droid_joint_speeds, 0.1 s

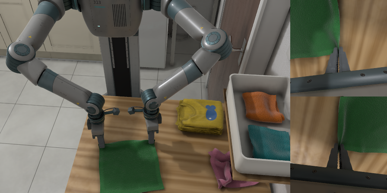R joints 89 14 -116 89 84 -62 -18, 628 -27 29, 8 1 -100, 99 11 9, 6. L joints 94 33 -124 103 79 -57 -9, 600 200 27, 9 1 -100, -99 -14 -9, 4. Torso joints 728. Base. Camera 1388 198 1184, -68 -2 -74, -2 100 -1

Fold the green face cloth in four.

[0.20, 0.16, 0.08, 0.30, -0.08, -0.07, 0.23, 0.94, 0.21, 0.01, 0.08, 0.17, 0.02, -0.14, -0.01, 0.99, 0.001, 0.000, 0.000, 0.00]
